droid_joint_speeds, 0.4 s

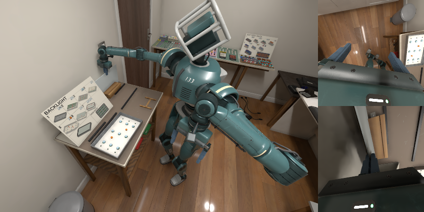R joints 54 68 -41 53 69 -91 113, 444 -652 193, 5 -6 -100, -71 70 -8, 3. L joints 110 84 -75 136 -76 109 -104, 302 330 386, 22 10 -97, 38 -92 -1, 110. Torso joints 489. Base. Camera 543 530 884, -35 -63 -69, -90 44 5

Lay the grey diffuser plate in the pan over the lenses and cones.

[0.26, 0.02, 0.04, 0.05, -0.10, -0.29, -0.01, 1.00, 0.00, -0.01, 0.00, 0.00, 0.00, 0.00, 0.00, 0.00, 0.000, 0.000, 0.000, 0.000]
